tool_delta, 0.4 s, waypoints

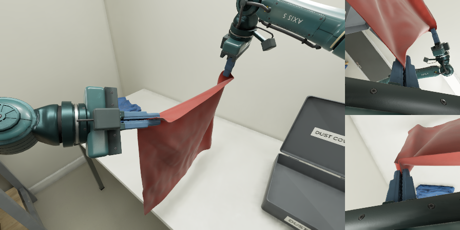R 192 179 526, -2 95 30, -62 22 -75, 3. L -40 185 254, 83 29 48, -12 -75 66, 2. Base. Head -11 34. Camera 1450, 0 57 82, 100 0 0

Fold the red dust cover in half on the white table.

R500500499500500500503 L500500500500500500498 B500500500 E499501
